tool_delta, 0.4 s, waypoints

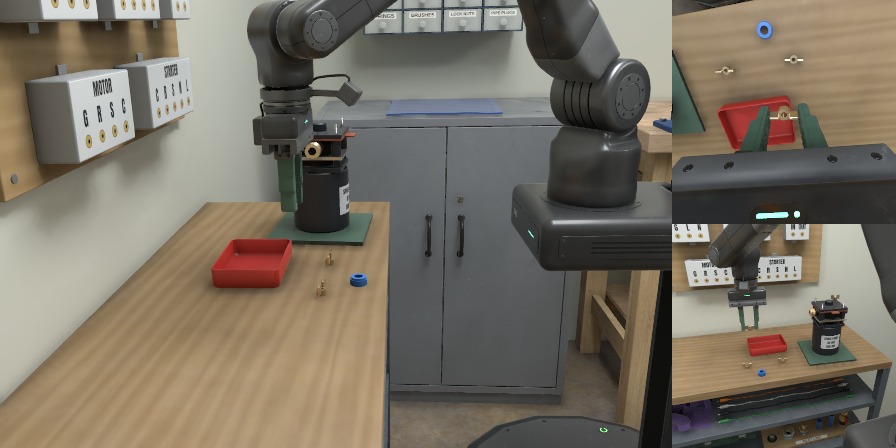R -67 236 884, 0 100 0, -15 0 -99, 31. Camera 370, -1 30 96, 100 3 0

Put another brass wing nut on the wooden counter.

R513563576499500500495
